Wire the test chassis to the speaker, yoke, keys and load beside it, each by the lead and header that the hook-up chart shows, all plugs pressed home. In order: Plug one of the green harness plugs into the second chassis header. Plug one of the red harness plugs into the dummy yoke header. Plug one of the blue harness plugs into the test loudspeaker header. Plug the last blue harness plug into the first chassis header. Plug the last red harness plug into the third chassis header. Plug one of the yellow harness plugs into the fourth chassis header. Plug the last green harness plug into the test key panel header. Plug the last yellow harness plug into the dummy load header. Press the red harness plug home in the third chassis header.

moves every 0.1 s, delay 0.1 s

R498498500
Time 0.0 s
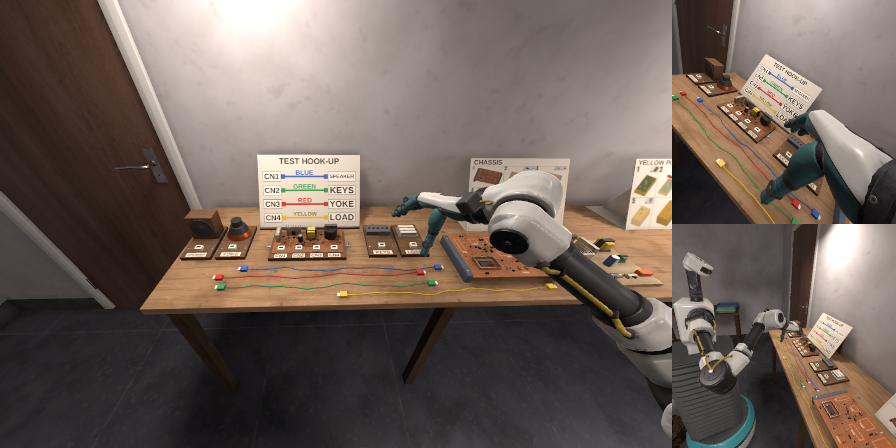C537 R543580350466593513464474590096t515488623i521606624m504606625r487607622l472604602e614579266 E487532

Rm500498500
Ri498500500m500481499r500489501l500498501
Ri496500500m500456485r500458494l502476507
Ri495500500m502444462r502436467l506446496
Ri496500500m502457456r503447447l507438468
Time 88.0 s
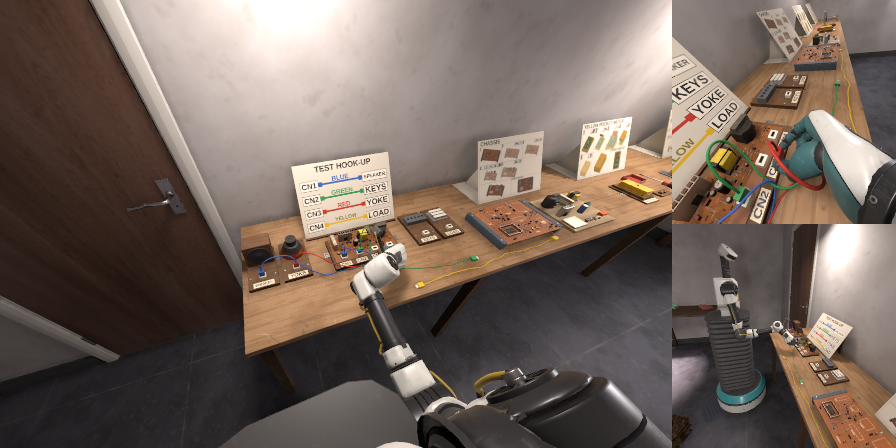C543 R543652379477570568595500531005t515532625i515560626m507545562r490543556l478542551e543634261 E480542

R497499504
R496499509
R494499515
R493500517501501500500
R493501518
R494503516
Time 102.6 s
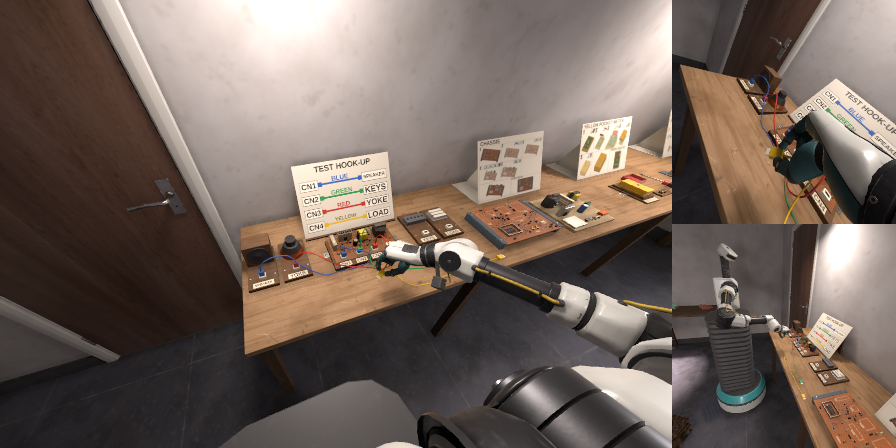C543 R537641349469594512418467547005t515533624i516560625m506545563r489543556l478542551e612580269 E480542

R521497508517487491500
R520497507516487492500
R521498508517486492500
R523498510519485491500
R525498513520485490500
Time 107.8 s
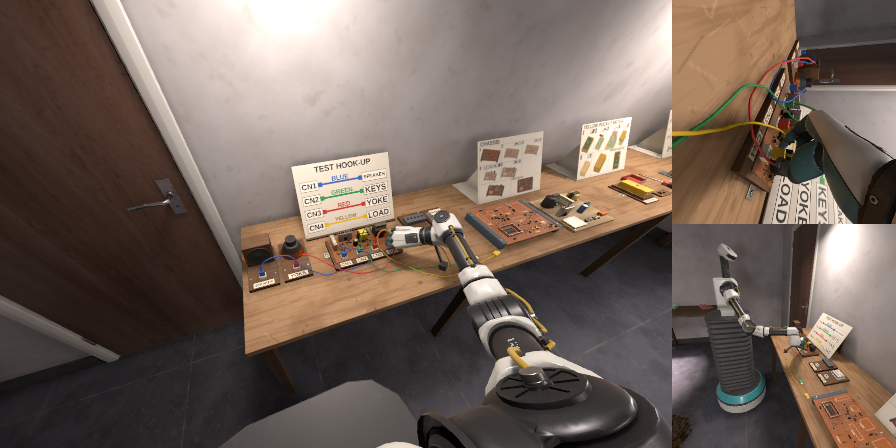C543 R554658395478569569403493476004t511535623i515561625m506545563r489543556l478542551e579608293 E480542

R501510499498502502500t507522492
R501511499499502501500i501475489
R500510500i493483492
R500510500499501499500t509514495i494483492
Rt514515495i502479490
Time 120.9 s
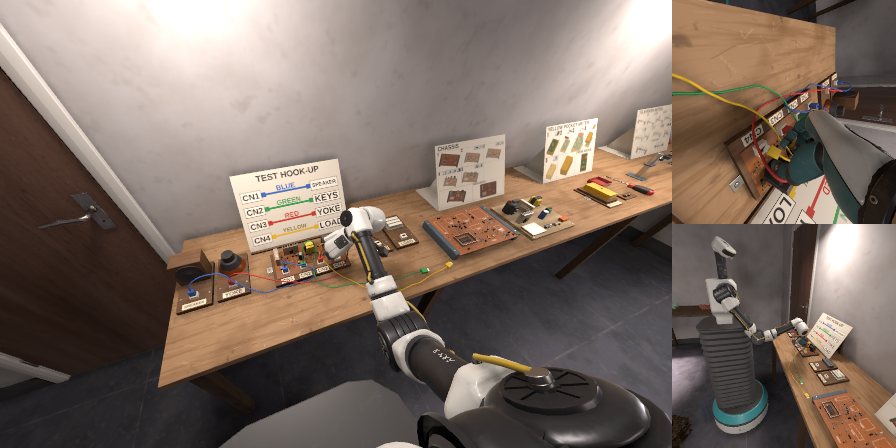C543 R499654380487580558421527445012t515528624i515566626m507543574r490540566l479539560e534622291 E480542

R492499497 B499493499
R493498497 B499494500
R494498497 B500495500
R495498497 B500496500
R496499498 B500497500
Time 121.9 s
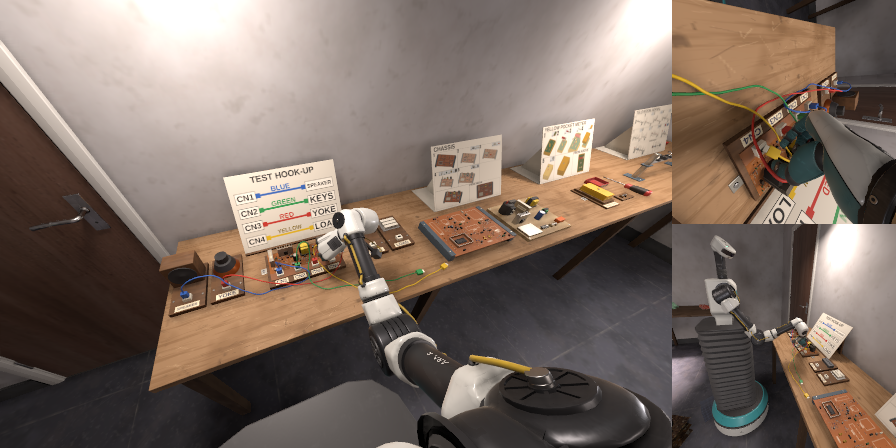C543 R495655378487580558421527445012t515528624i515566626m507543574r490540566l479539560e530622290 E480542

R501500505488494501500
R500500505486493501500
R499499505484492501500
R498500503484492501500
R498500503486493501500
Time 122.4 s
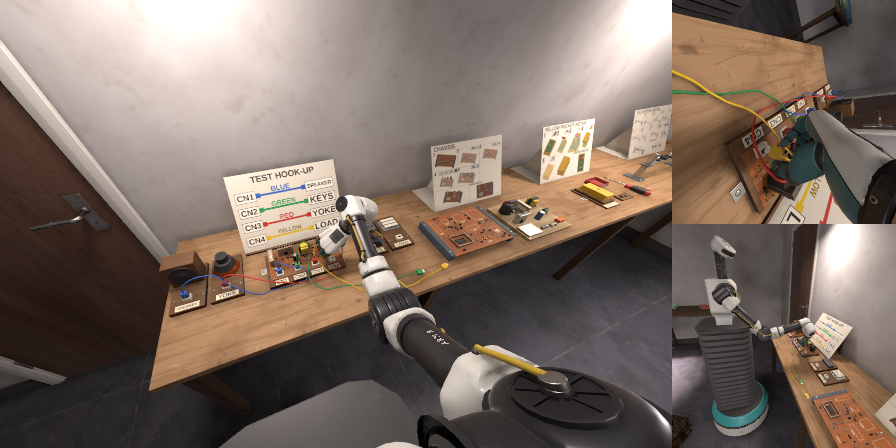C543 R495656380481590538427512433012t515528624i515566626m507543574r490540566l479539560e529612303 E480542

R498501502489495501500
R497501501493497500500
R497502500
R497501500
R498500499
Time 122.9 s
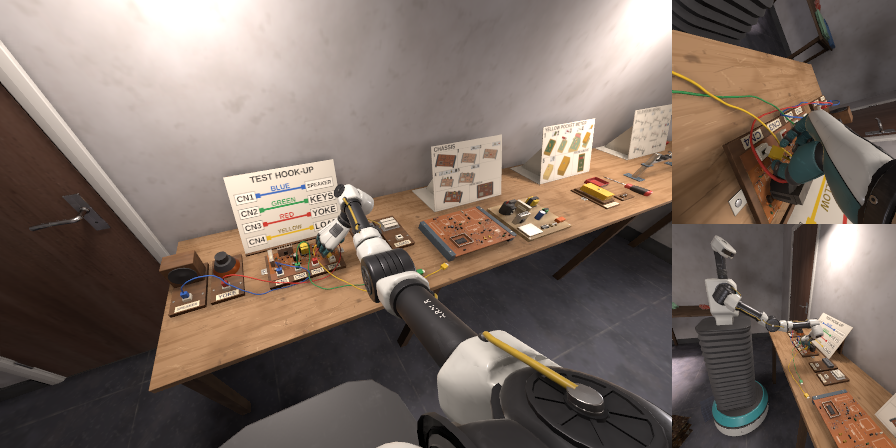C543 R494658381477595520432499426012t515528624i515566626m507543574r490540566l479539560e525596314 E480542

hold
hold
hold
R500499498t500505500i501494500
hold
Ri500494500
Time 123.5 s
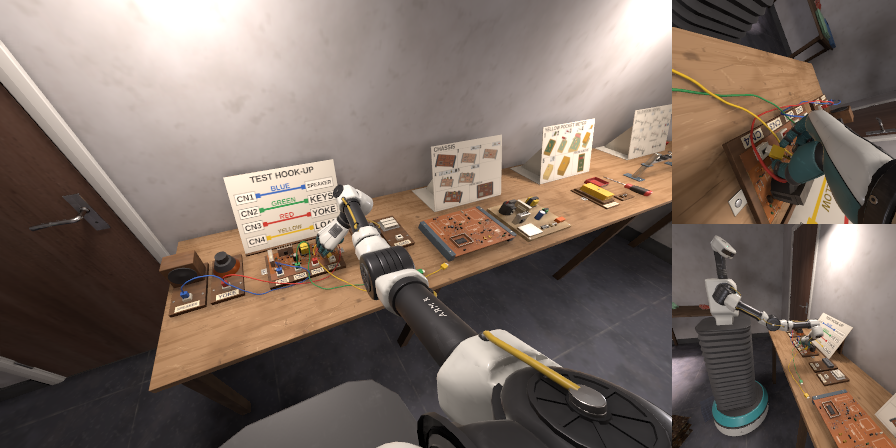C543 R493658381477595521432500426009t515530624i516564626m507543574r490540566l479539560e525595315 E480542

Rt500499500i500498500
Rt500505499i501493498m500500499r500500499l500500499
Rt501510497i502489496m500500497r500500497l501500497
R500497499502502501500t501512497i502488496
R500495498504504503500m500500497r500500497
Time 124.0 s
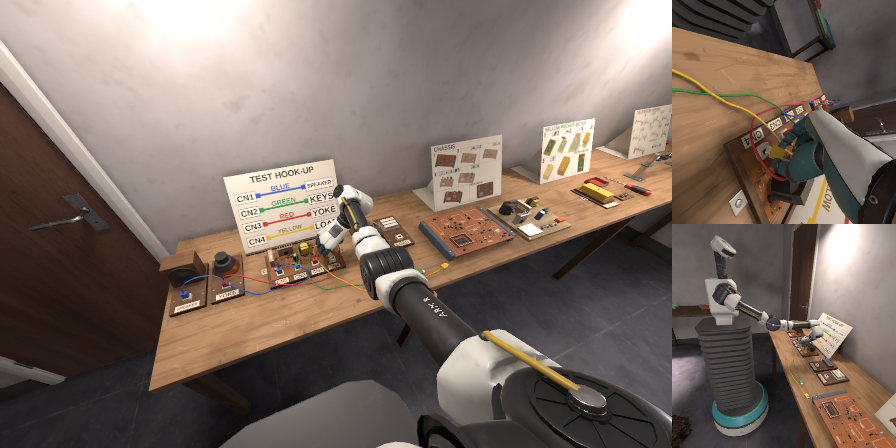C543 R493658381477595521432500426006t515531624i516560625m507543573r490540565l479539559e525596315 E480542

R501494497507508505500m500500497r500500497l501500497
R501494497509511506500m500500497
R501496498511513507500m500500497r499500497
R501497499512514508500m500500497r499500497l500500498
R501498499512514508500
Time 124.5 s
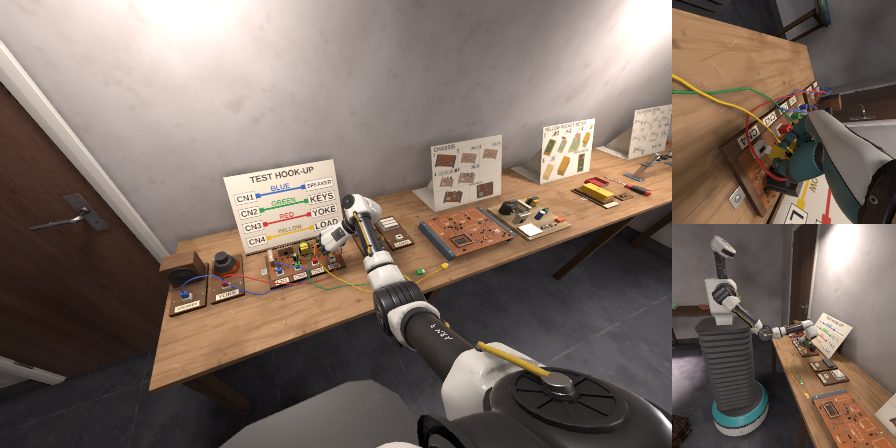C543 R494656382474588539420503440005t515532624i516560625m507544568r490540561l480539555e532611304 E480542

R502498500512514508500m500500497r500501497l500501498
R501498501512514508500
R501499501511513508500
R501499501510511506500m500501498r500501499l500501499
R501500500508509505500
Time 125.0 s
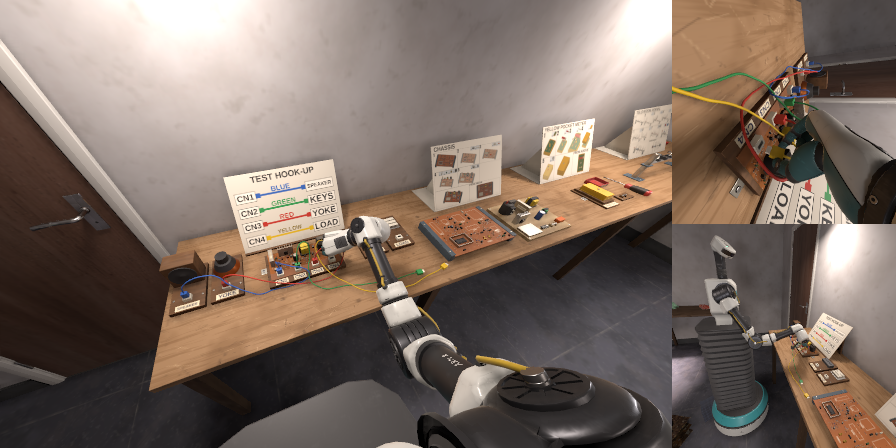C543 R494656383475574562408501461005t515532624i516560625m507544565r490541558l479540552e540623289 E480542

R500500499505505503500
R500499499502502501500r500501499l500501499
hold
hold
R499499499
R499500499
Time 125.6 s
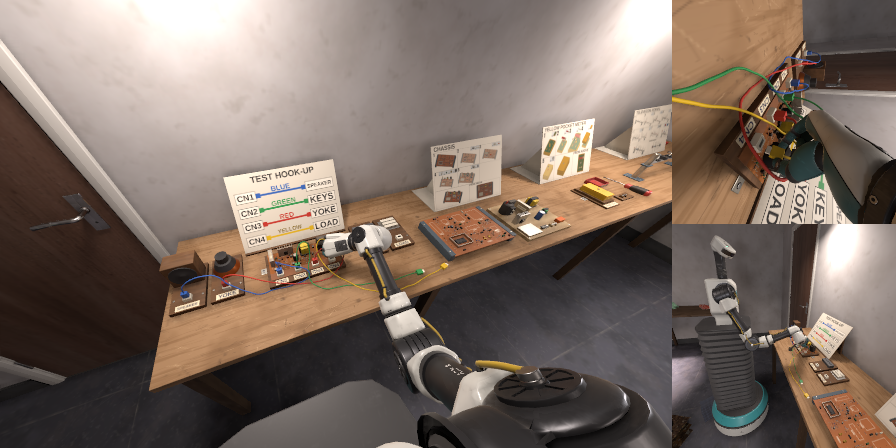C543 R495656384477570568405500468006t515532624i516560625m507545563r490542556l478542551e542626284 E480542

R499501499
R498503500
R498504499
R499504498
R500502496
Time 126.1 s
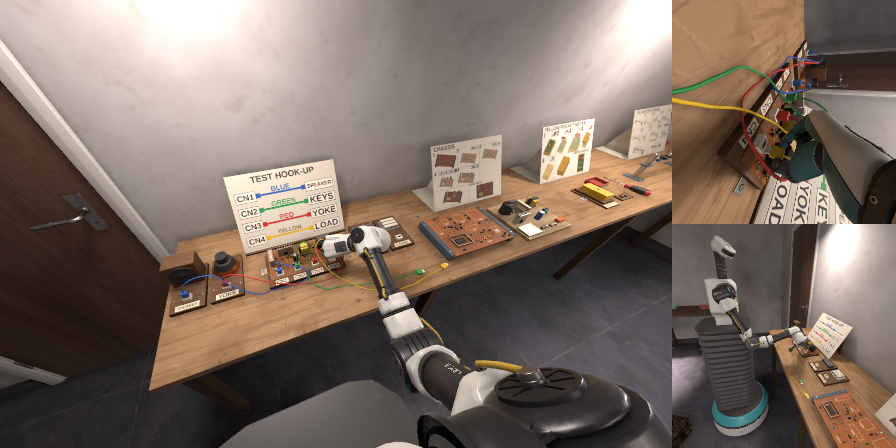C543 R494658384477570568405500468006t515532624i516560625m507545563r490542556l478542551e541626284 E480542

R501499495
R501497495
R501497495
R501498495
R501499495
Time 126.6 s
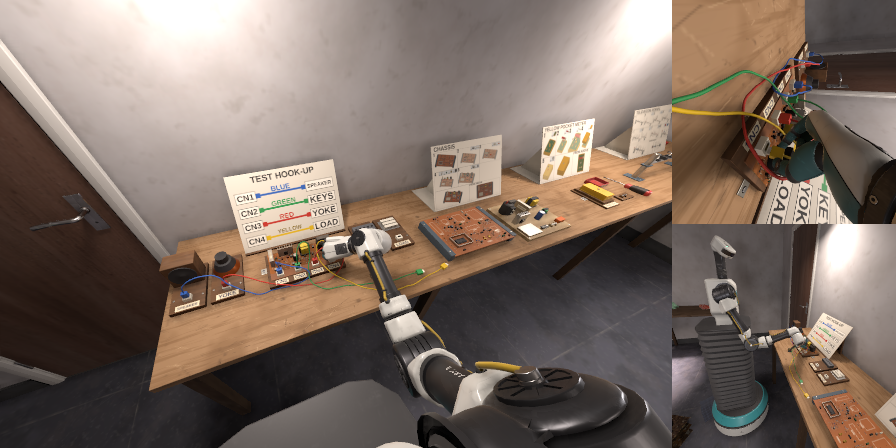C543 R495658383477570568405500468006t515532624i516560625m507545563r490542556l478542551e542627282 E480542

R501499496
hold
hold
hold
R499496499t501512496i501488496r499501499
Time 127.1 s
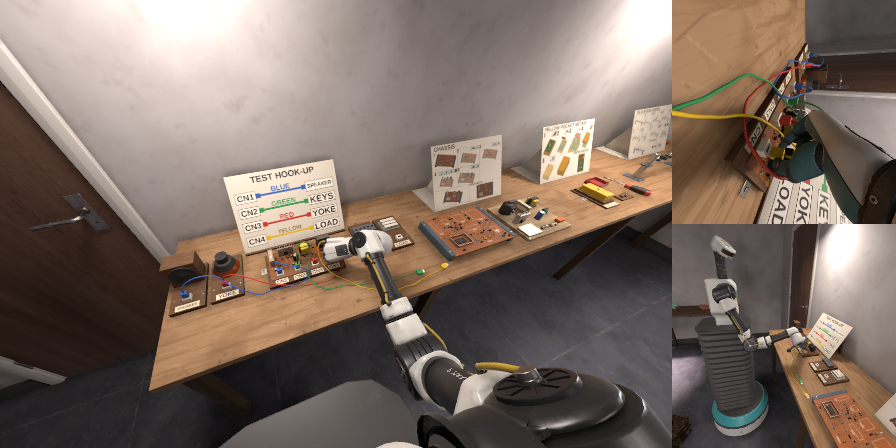C543 R495658381477570568405500468005t515532624i516560625m507545563r490542556l478542551e543627281 E480542

R499494499t502514495i502486495
R499492499501500501500t502515495i502485495
R500491497
R502493494502501502500
R503496492503502504500
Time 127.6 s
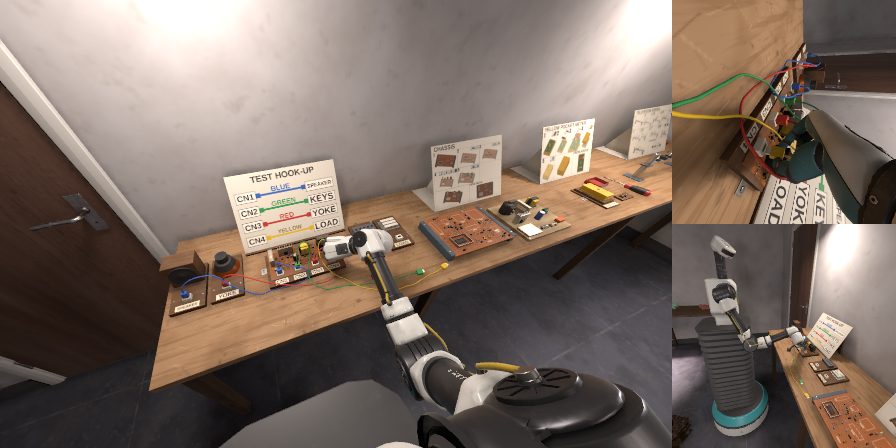C543 R495656381476569568405500468005t515532624i516560625m507545563r490543556l478542551e543627281 E480542

R504499491503502504500
R503500492503501504500
R501500495
R500501497
hold
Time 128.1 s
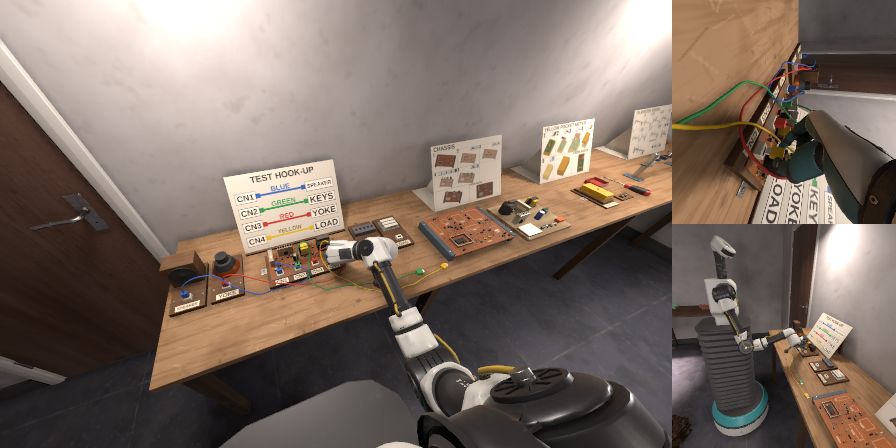C543 R497656378474564572405495470005t515532624i516560625m507545563r490543556l478542551e548629276 E480542

hold
hold
R500498499504500501500
R500499499508500502500
R500500498508500501500
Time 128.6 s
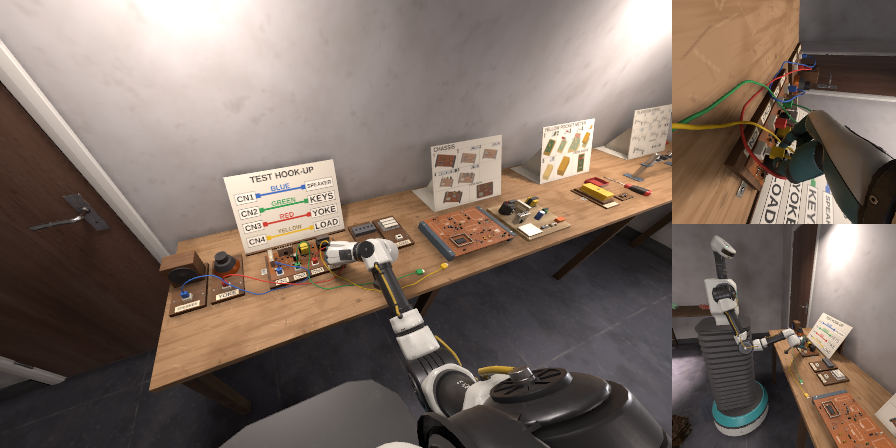C543 R497656378473562574405495469005t515532624i516560625m507545563r490543556l478542551e548630275 E480542

R500500498505500501500
hold
R500499500501500500500
hold
hold
hold
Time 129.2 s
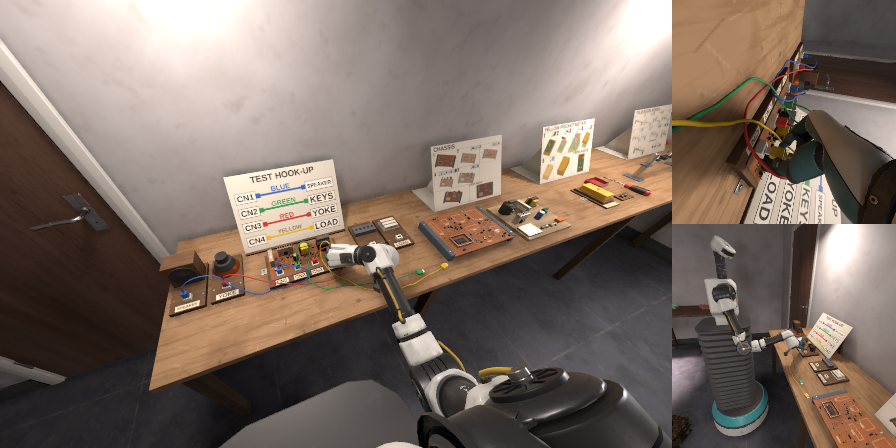C543 R497657378472556578405496469005t515532624i516560625m507545563r490543556l478542551e549630273 E480542

R499499498
R499501498
R499503499500501501500
R500503499500501502500
R500503499499502502500
R500503499499502502500
R500503499
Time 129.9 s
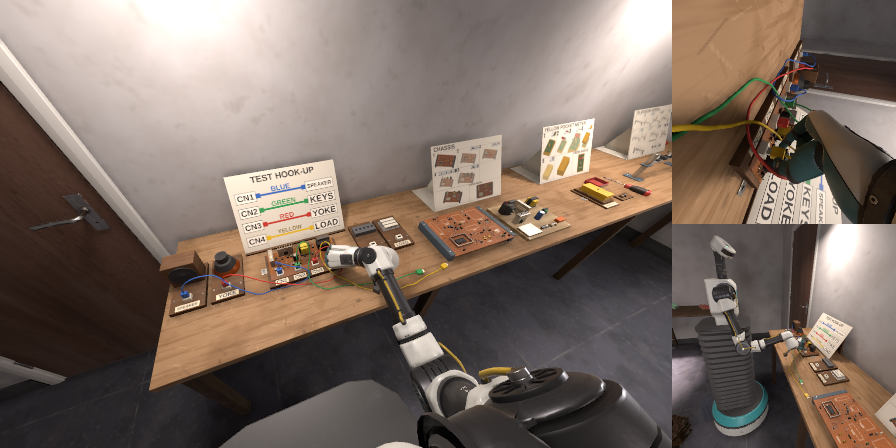C543 R497658378472556578405494471005t514532624i516560626m507545563r490543556l478542551e549631272 E480542

hold
R500502499499500500500
hold
hold
R501504499499501501500t503515495i503484494
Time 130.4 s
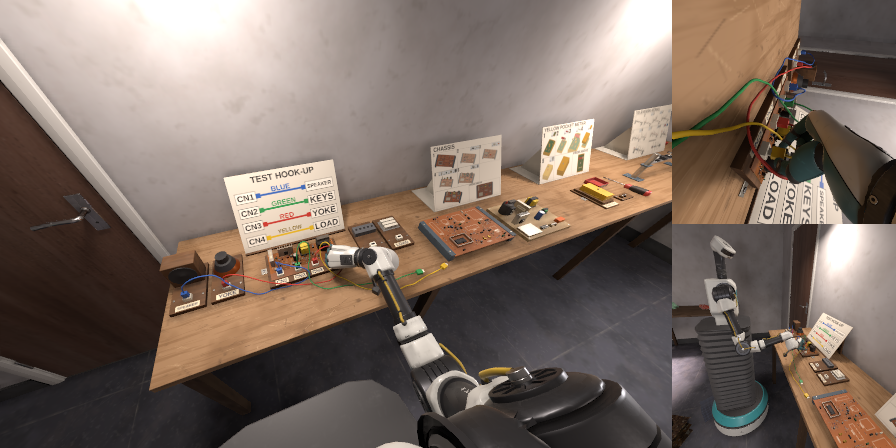C543 R497658378472556578404492471005t513533624i515560626m507545563r490543556l478542551e550631272 E480542

R501506499498502503500t503516495i503483494
R501507499498503503500i503482493
R501508499498503502500t505516495
hold
R501507500
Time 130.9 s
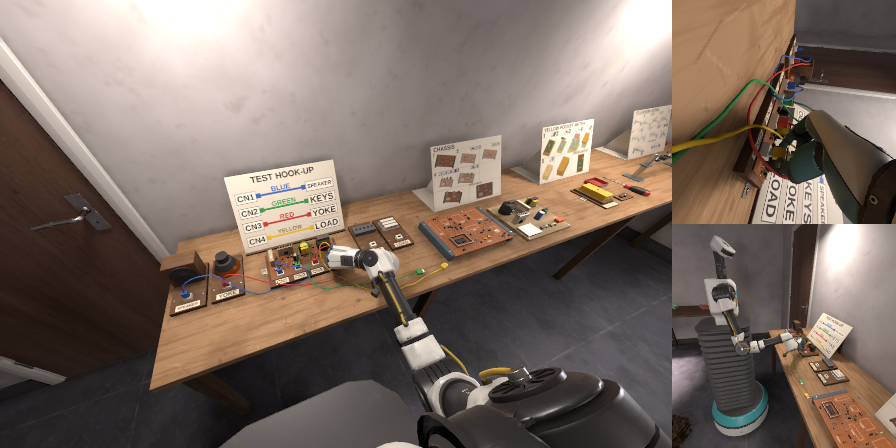C543 R497659379472555579404488475004t511534623i515561626m507545563r490543556l478542551e550631272 E480542

R501507500499500500500
hold
hold
hold
R500501500500498495500
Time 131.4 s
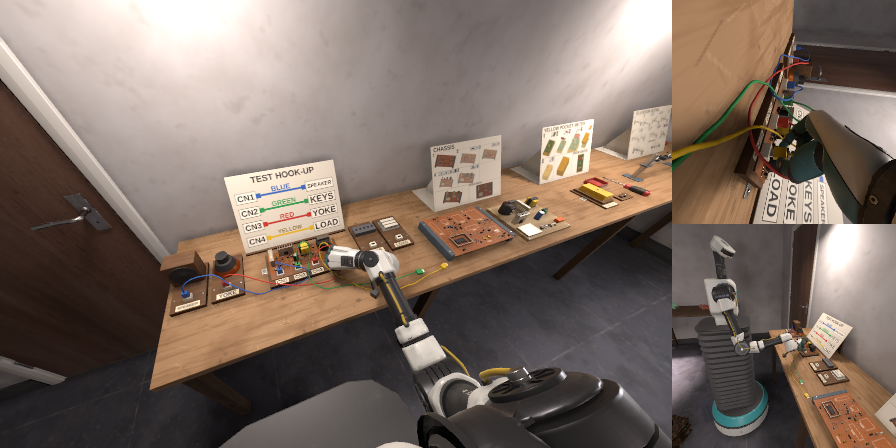C543 R497659379472555579404487475003t510535623i515562626m507545563r490543556l478542551e551631272 E480542

R500497500501495492500t506513496i503482494
R499494501501495493500
R499492500501497495500
R498492499
R498494498501499499500t502513496i503483494
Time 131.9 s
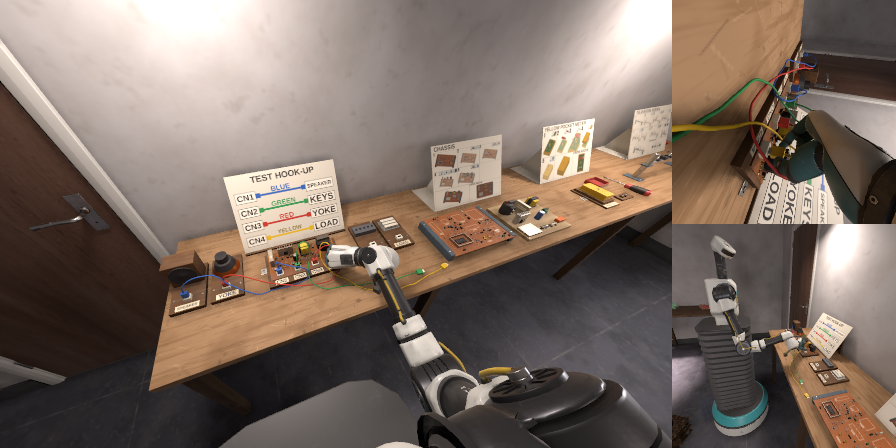C543 R497658378472557578405495470004t514534624i515561626m507545563r490543556l478542551e549630272 E480542

hold
R499498499
hold
hold
hold
R500499500499500501500
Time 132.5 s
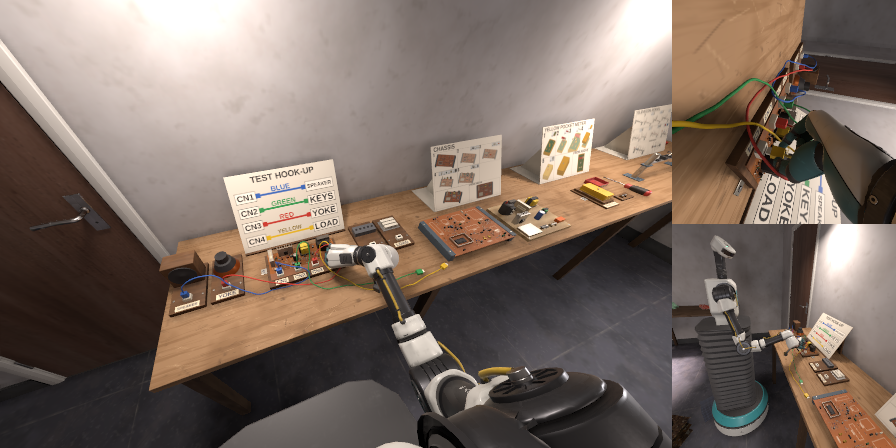C543 R497657378472556578405496469005t514533624i516561626m507545563r490543556l478542551e549630272 E480542

R500499500498500501500
R500500500
R499501499
R499502499500501501500
R500503499499502502500
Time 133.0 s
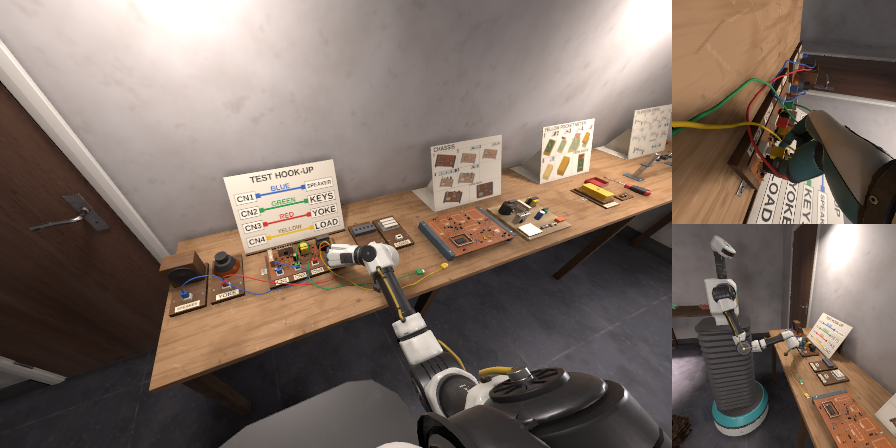C543 R497657378472557577405495469005t514533624i516561626m507545563r490543556l478542551e549630273 E480542

R500504499499502502500
R501504499499502502500
hold
hold
hold
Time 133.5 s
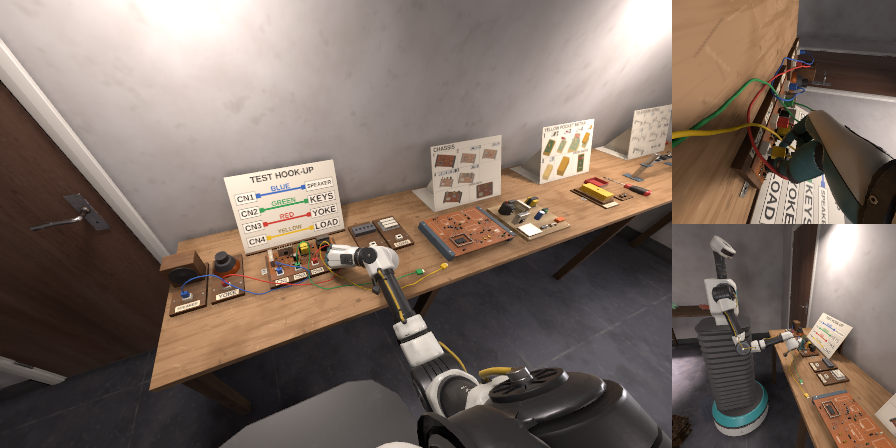C543 R497658379472557577404491472004t513533624i516561626m507545563r490543556l478542551e550630273 E480542

R500504499499501501500t504515495i503482493
R500507499498502503500t504516495
R500508498498503503500
R501509498498503503500
hold
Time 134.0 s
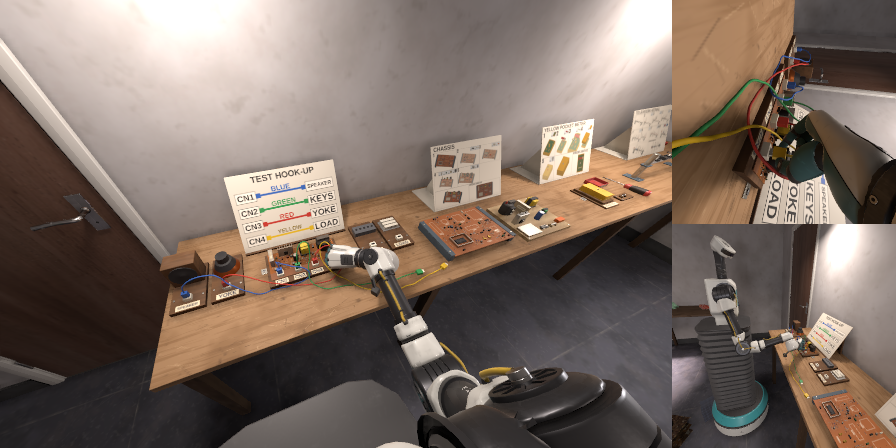C543 R497659379472557577404488474004t511534623i515561625m507545563r490543556l478542551e550630272 E480542

hold
hold
R501508500498500500500
R501509500498501501500
R502510500498502501500
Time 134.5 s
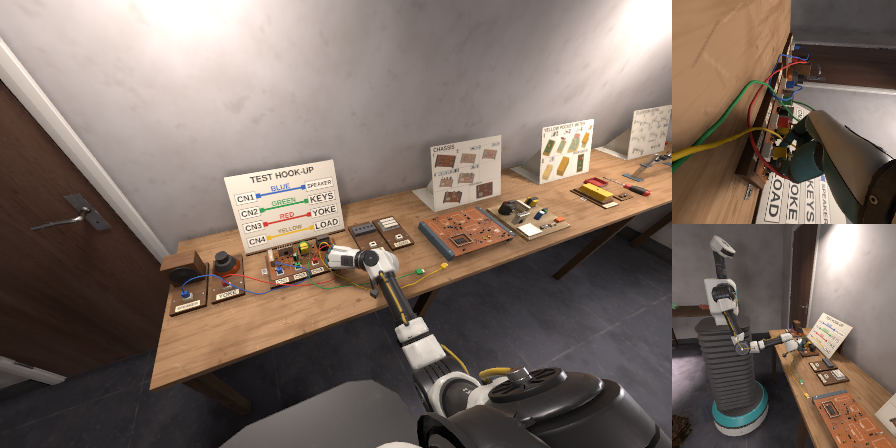C543 R497659379471556578404485476004t510534623i515561625m507545563r490543556l478542551e551631272 E480542

R502510499498502501500
R502510499
hold
hold
R501508500t508511497i503482494r500500501l500500501
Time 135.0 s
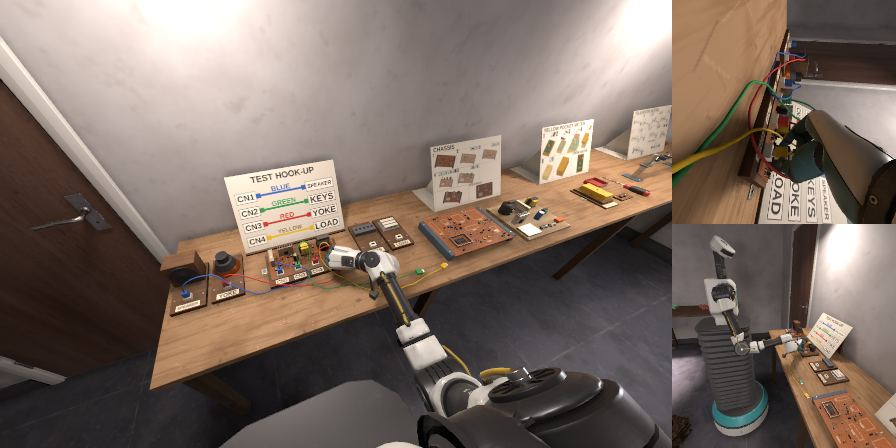C543 R497660379471556578404481478003t508536623i515562626m507545563r490543556l478542551e551631272 E480542

R501506500t507504499i501490497m499501503r500500503l500500503
R501504500t507495501i500500499m499499509r500498507l501498506
R501502500t507492502i500503500m500500507r500498508l501497507
R500499500t506492502i500504500m500499504l501498505
R499495499t502494501m500500502r500499503l501499503
R498494499498498496500t500498500m500500502r500500502l500500502
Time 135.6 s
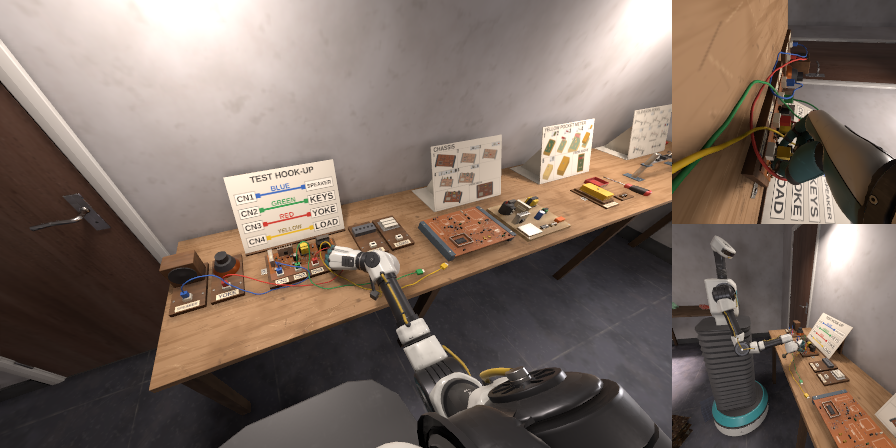C543 R498661378472557577404482478009t515531624i515565626m506544570r490541563l479539557e551631271 E480542

R498494499497495492500m500500502
R497494500496494489500i500499500m500500502r500500501
R498495499495494488500m500500502
R498494500495494489500
R498495499497495492500
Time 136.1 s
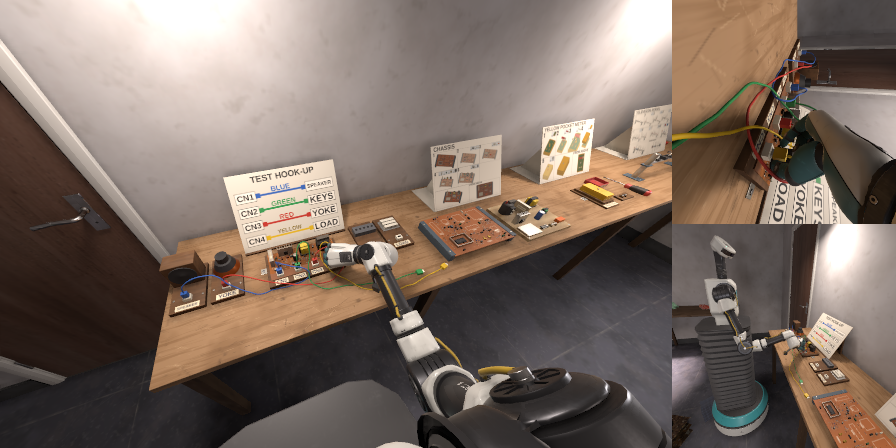C543 R497659378475565571404494472013t515527624i515566626m506544573r490541566l478539560e547630275 E480542

R498497499498497496500
R500498499499499498500
R500498499
hold
hold
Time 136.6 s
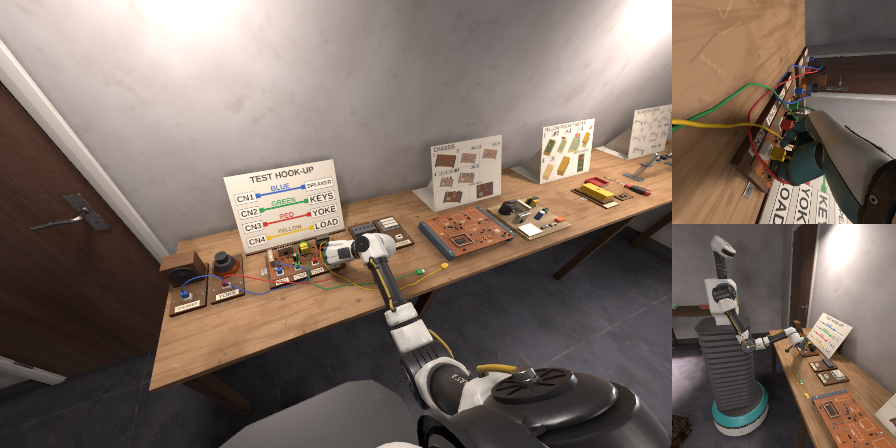C543 R497658378477570568405500467012t515527624i515566626m506544574r490540566l478539560e545629278 E480542

Rt500505500i500494500
hold
Ri500494500
Rt500499500i501496500
Rt500506498i501492497r500500499l501500499
Rt501514496i503485495m500500497r500500497l501500497
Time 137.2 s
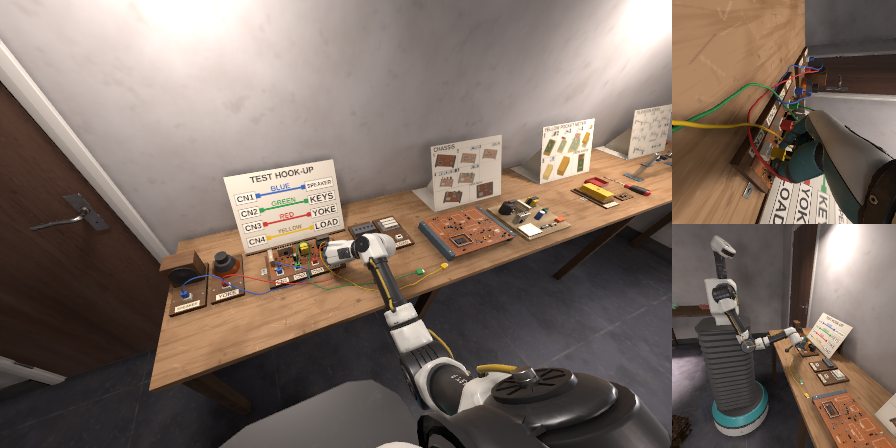C543 R497658378477570568405500467007t515530625i515561626m506544574r490540566l478539560e545629278 E480542

Rt501519494i503481493
Rm500500497r500500497
Rm500500497r500500497l501500497
Rm500500497
Rm500500497r500500497
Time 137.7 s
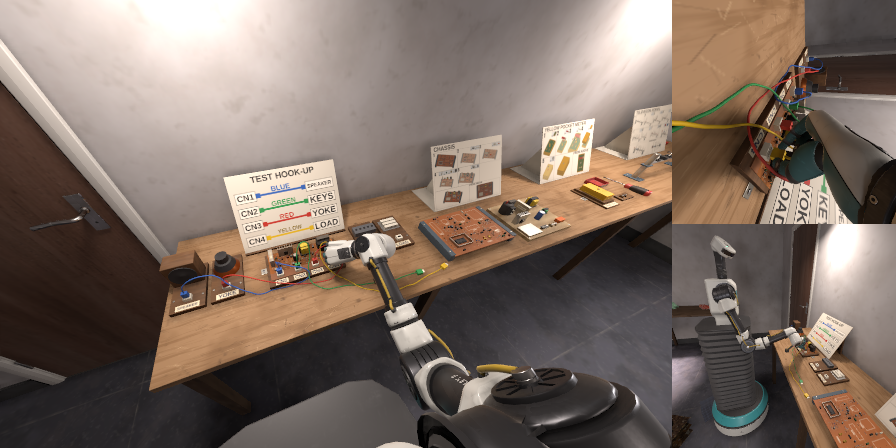C543 R497658378477570568405500467005t515532624i516559626m507544571r490540562l479539557e545629278 E480542

Rm500500497r500501497l500500498
hold
R499499499m500500497r500501497l500501498
R500501499500501501500
R500502499500502502500m500500497r500501498l500501498
R501504499499503502500
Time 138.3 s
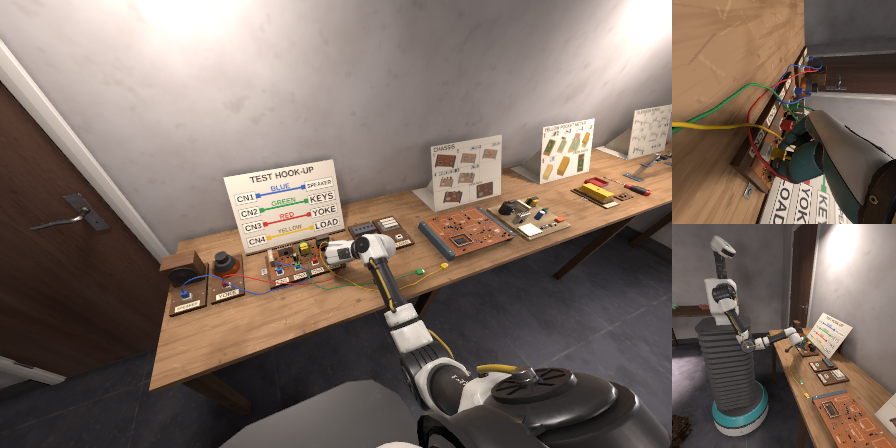C543 R497658378477569568405500468005t515532624i516559626m507544565r490541558l479540553e545629278 E480542

R501506500499503502500
R501507500498503502500m500501499r500501499l500501499
R501508500498503502500
R501508500
hold
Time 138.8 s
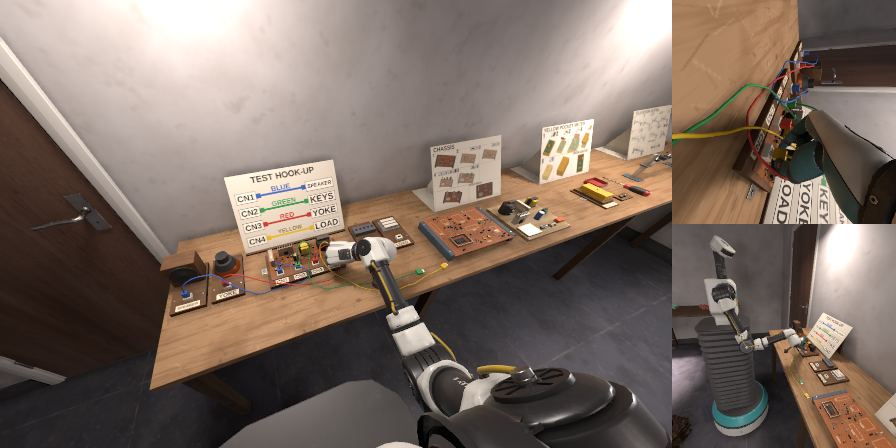C543 R497659379476569568404494473005t512533624i516560626m507545563r490543556l478541551e546629278 E480542

hold
R501509500499501500500t506523492i505475489
R501510500498502501500t506524491i505474488
R502511500498502502500
R502512500498502501500i505473488
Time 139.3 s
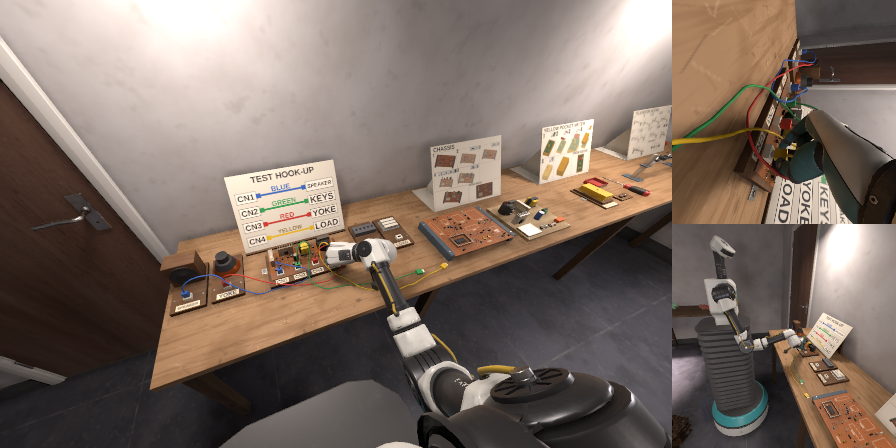C543 R497660379476569569404492475004t510534623i515560626m507545563r490543556l478541551e547629277 E480542

R502512500498502500500
R501511501
R501511501499501499500
hold
hold
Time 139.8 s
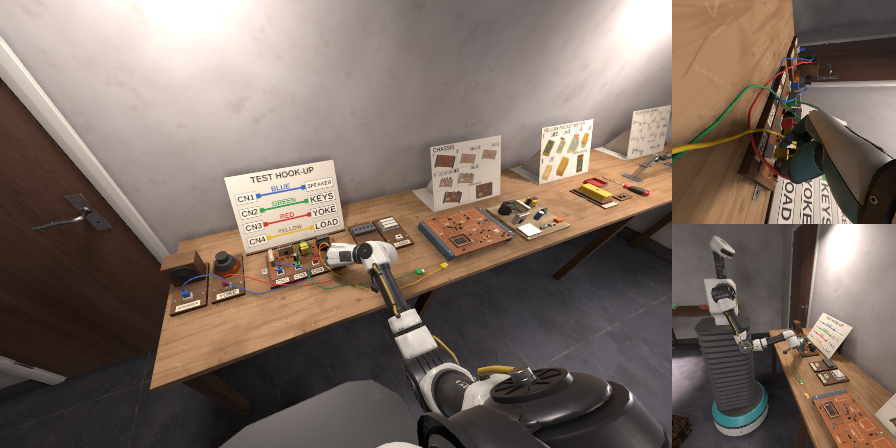C543 R497661379476568569403490477003t510535623i516561626m507545563r490543556l478541551e547630277 E480542

R501507501498500499500i505473488
R501504501t507516495i503480492m500500502r500499502l500499501
R501502501t506503499i501494497m500499504r500498506l500499503
R500500501t505494501i500504499m499498509l501497506
R500500500t505493502i500505500m499499505l501499507
R500498499t504493501i500505500r500500502
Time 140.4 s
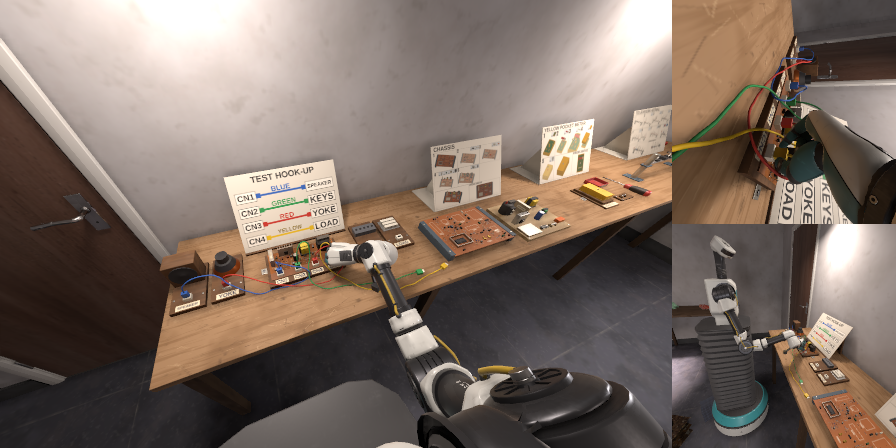C543 R498660378476569568403490477005t512533623i515563625m507544567r490541561l478540554e548630276 E480542

R502492492t501496501m500500502r500500502
R504486484t500499500i500501500m500500502l500500502
R510479476t499500500i499499500m500500502r500500502
R516474472500502500500m500500502r500500502
R528472474499511499500i500499500m500500502r500500502
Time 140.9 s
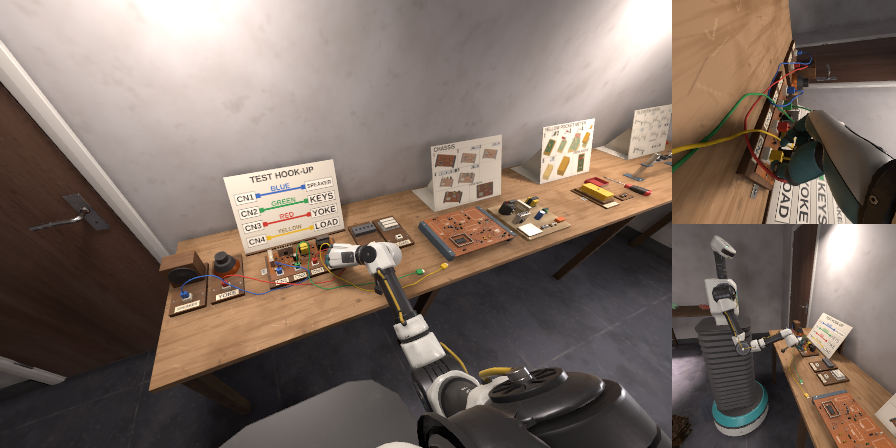C543 R500656372477570568403490477013t516527624i515567625m506544572r490541564l479539559e552631271 E480542

R538473481499520499500m500500502
R542476491499527499500
R542482498499530498500
R540488501498531498500
R538493502498532498500
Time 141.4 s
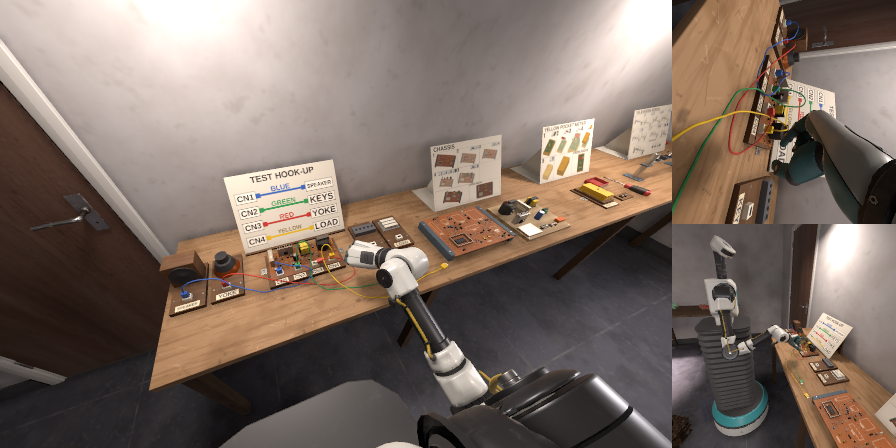C543 R517645365499571570401491507012t515528624i515567625m506543574r490541566l479539560e565630257 E480542

R536497503498533498500
R536501503498533498500
R536505503498533498500
R536508504498533497500
R538511504498533497500
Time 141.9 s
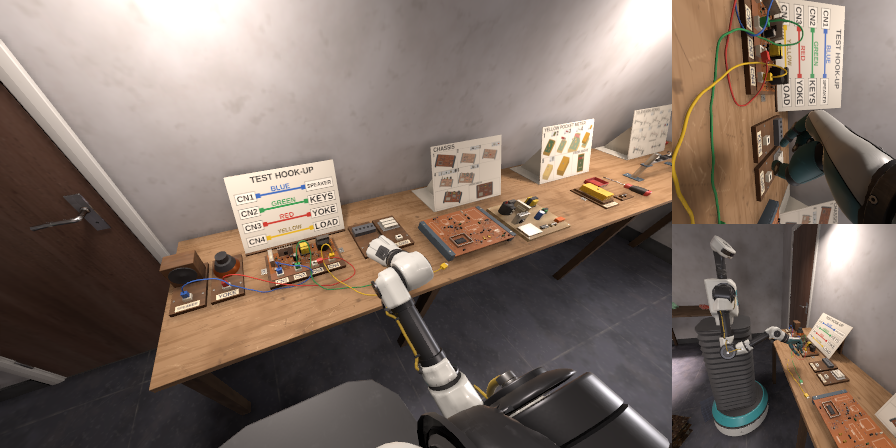C543 R539643365537574557420494560013t515528624i515567625m506543574r490541566l479539560e560632253 E480542

R539514504498532498500
R540519504498531498500
R541525505498529497500
R535530506498523498500
R527533505499515498500
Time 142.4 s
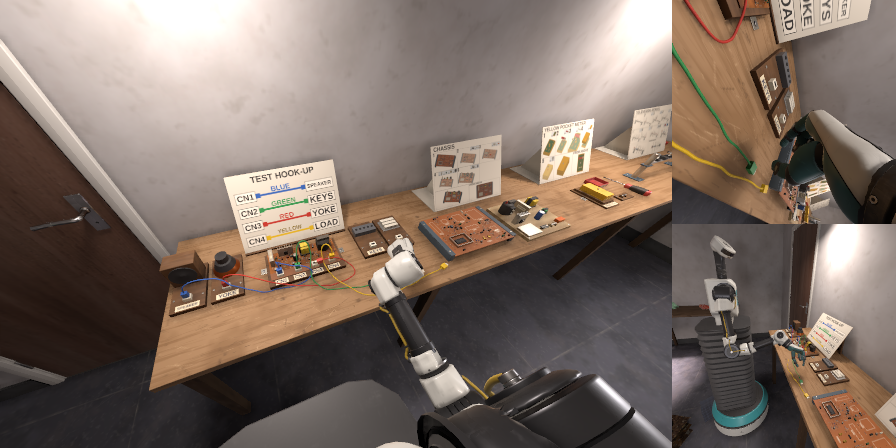C543 R563652366564574522469499595013t515528624i515567625m506543574r490541566l479539560e558632258 E480542

R518528504499507499500
R512519502
R506509500
hold
hold
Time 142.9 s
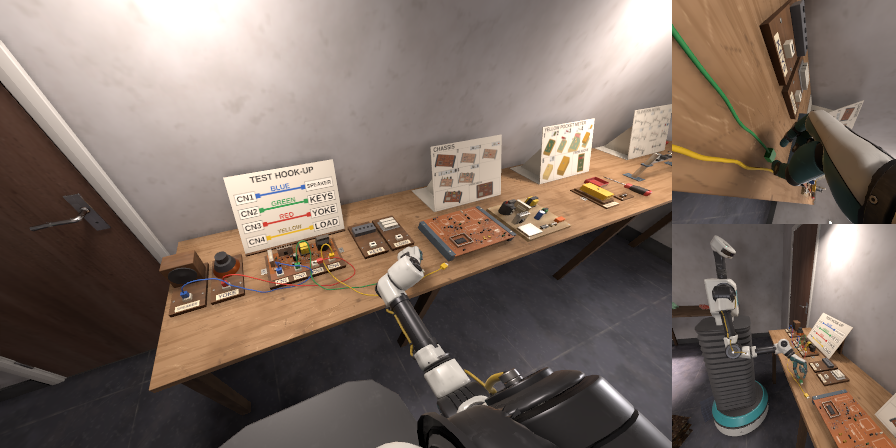C543 R572664367567573512482500598013t515528624i515567625m506543574r490541566l479539560e560631260 E480542

hold
hold
R499499500
R499499501
hold
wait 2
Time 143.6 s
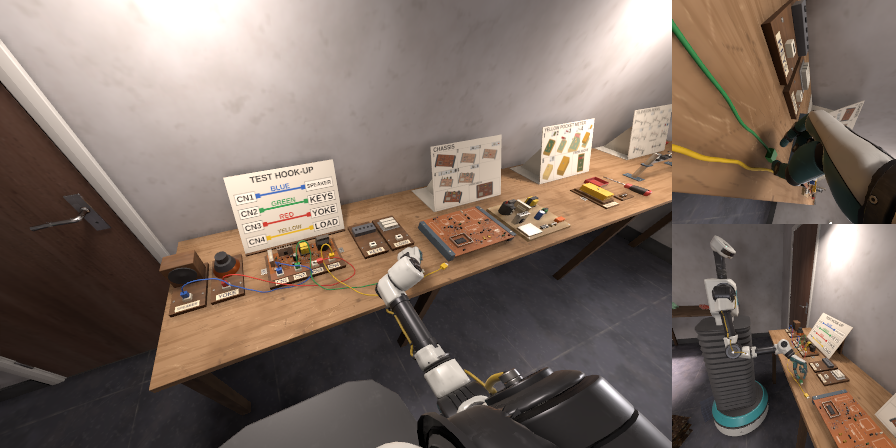C543 R572664367567573512482500598013t515528624i515567625m506543574r490541566l479539560e560631260 E480542

R502502499500499500500
R505506499500497500500
R505508499500497500500
R502506500501497500500
R500503500
R499502500500499499500
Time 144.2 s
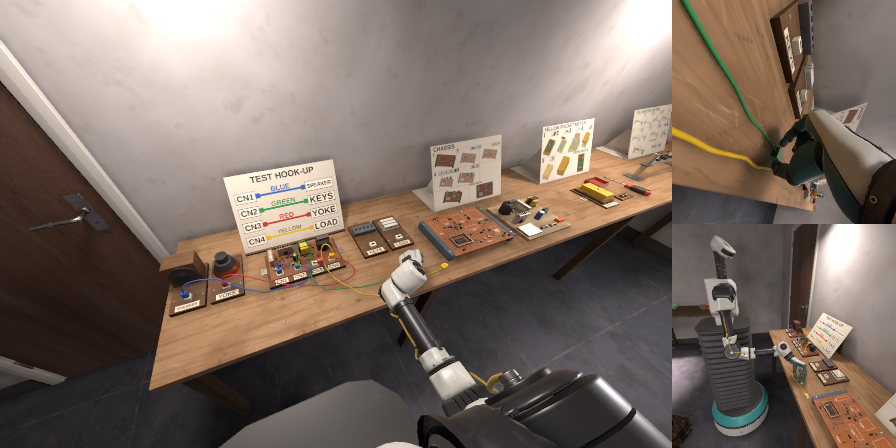C543 R574668367566573515478500598013t515528624i515567625m506543574r490541566l479539560e562631259 E480542

hold
R499499500500499500500
hold
R500499499
hold
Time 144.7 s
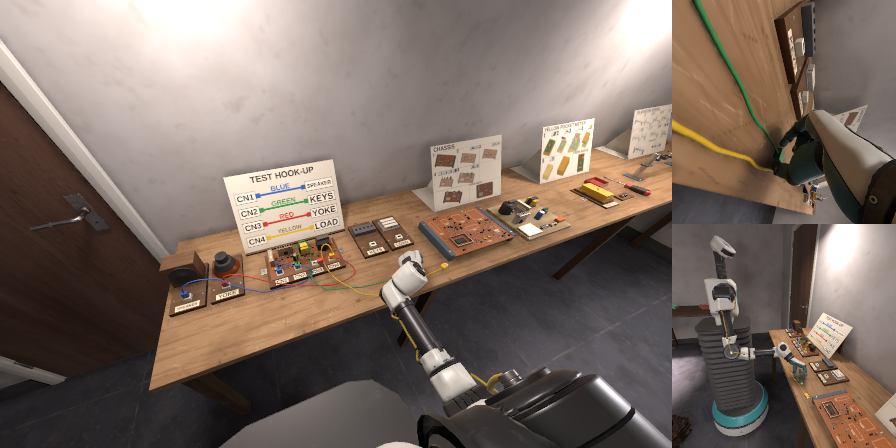C543 R574668368566573516476500597013t515528624i515567625m506543574r490541566l479539560e562631259 E480542

hold
Rt500505500i500495500
hold
Rt500505500i500495500
Rt500504500i500494500
Rt500499500i501494500
